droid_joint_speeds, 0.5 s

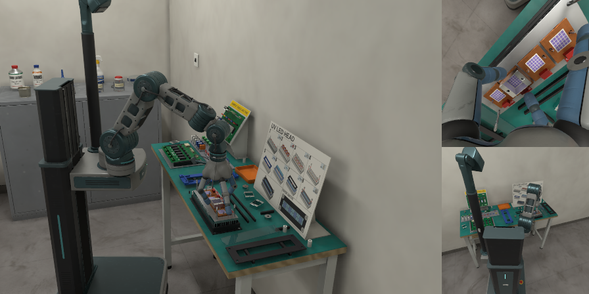R joints 70 -50 25 100 0 55 -39, 489 -294 75, 0 0 -100, 95 32 0, 50, tips 0 -33 158, 120 0 142, 0 36 158, -120 0 141. Torso joints 536. Base. Camera 448 -1642 792, 4 93 -36, 100 -3 3

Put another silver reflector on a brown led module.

[-0.04, 0.02, -0.09, -0.06, 0.00, 0.14, 0.03, 0.71, 0.000, 0.000, 0.000, 0.002, 0.000, -0.001, 0.000, -0.004, 0.000, -0.003, 0.000, -0.001, 0.000, 0.000, 0.000, 0.000]
